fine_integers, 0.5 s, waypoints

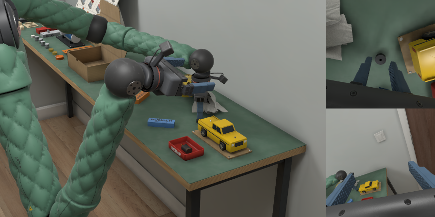R 537 -465 442, 92 33 -20, 29 -93 -21, 110. L 789 86 42, 0 0 -100, -37 -93 0, 36. Base. Camera 71 -1605 935, 29 85 -43, 95 -32 0
53662,-46460,44152,-21912,-1387,-17248,11000,78912,8560,4191,30832,-5962,11,3633,0,0,0

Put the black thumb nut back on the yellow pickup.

53664,-46468,44148,-21924,-1396,-17246,11000,78836,8537,1634,30836,-5966,24,3633,2,-3,-3
